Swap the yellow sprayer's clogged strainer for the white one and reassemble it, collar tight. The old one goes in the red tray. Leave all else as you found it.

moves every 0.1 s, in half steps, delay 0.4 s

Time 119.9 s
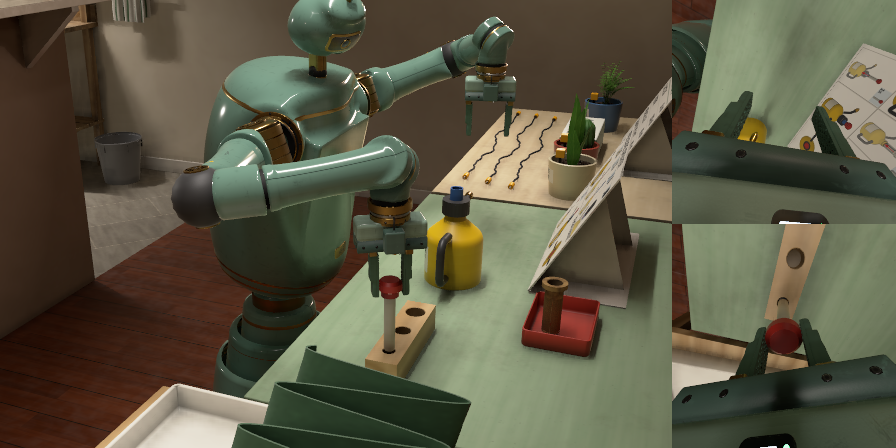C521 R523639552501600500599499513038e452601544 L588623709500600500599500487074e576592776

R520412553
R525422568
R530440581
R536458589
R537474593
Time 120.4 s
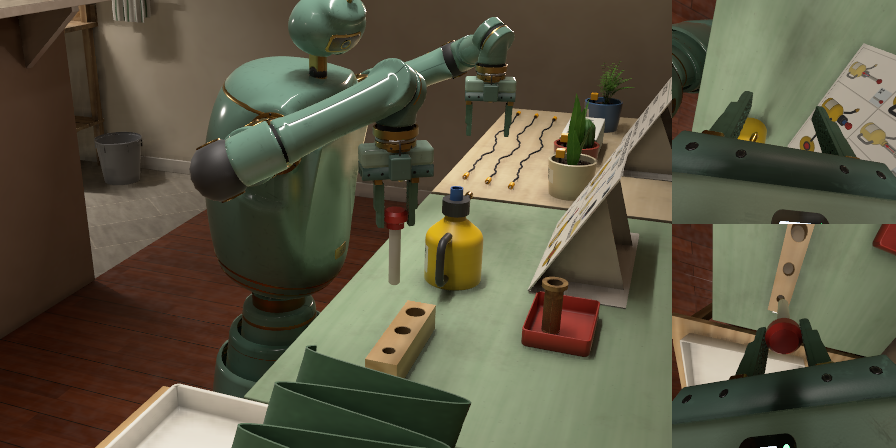C521 R527615560501600500599499513038e461589545 L588623709500600500599500487074e576592776

R537484596
R539494597
R539500600
R539502600
R540502599
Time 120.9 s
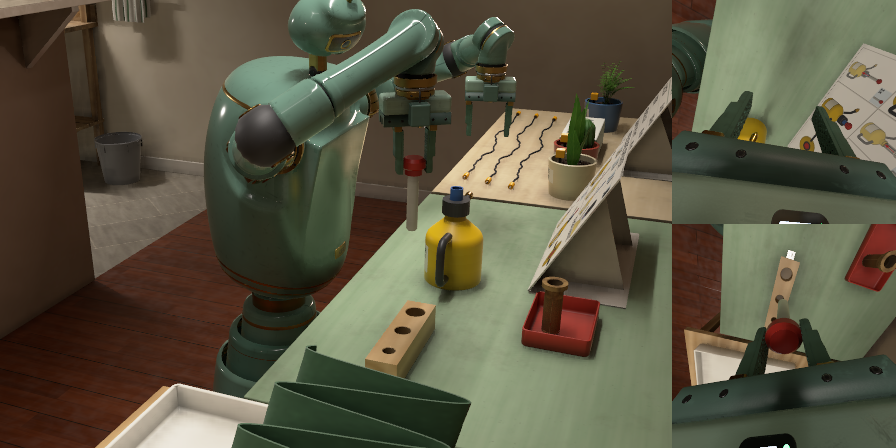C521 R536605584500600499599500513038e480579549 L588623709500600500599500487074e576592776

R540502599e587500547
R540502599e588502555
R540504599
R539504600
R539502600
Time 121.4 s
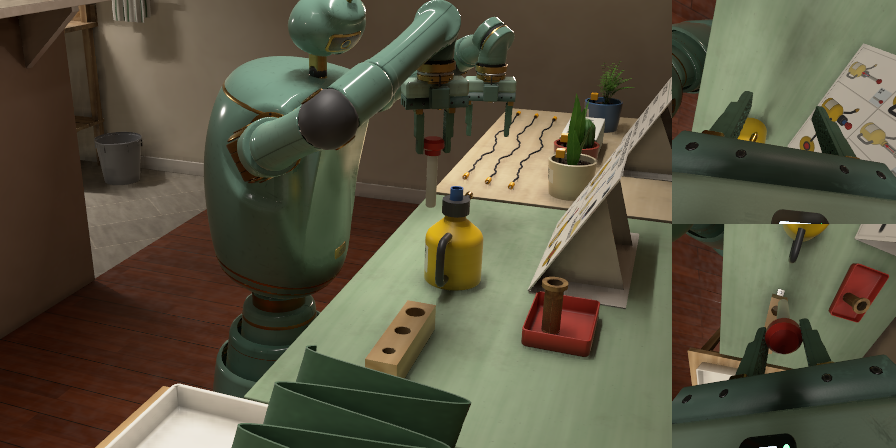C521 R547605611500600499599500513038e504576560 L588623709500600500599500487074e576592776

R540502596
R535502586
R529502569e540504560
R516502539
R505502513
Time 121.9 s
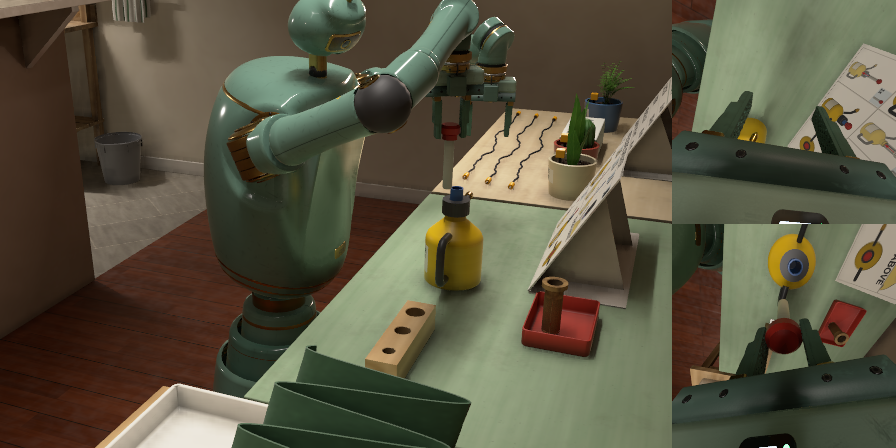C521 R558605638500600499599500513038e523574580 L588623709500600500599500487074e576592776

hold
hold
R501510496
R503520494
R503524494
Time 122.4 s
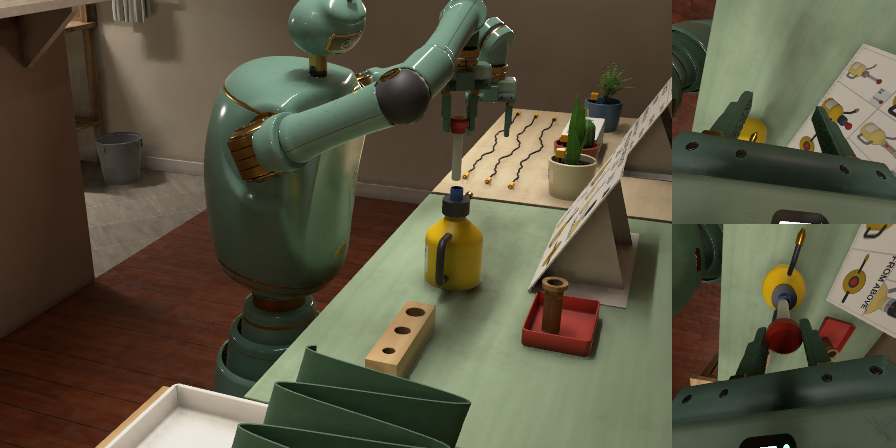C521 R562606648501600500599499513038e529574588 L588623709500600500599500487074e576592776

R501528499
R500540500
R500552500
R500562500
R500566500
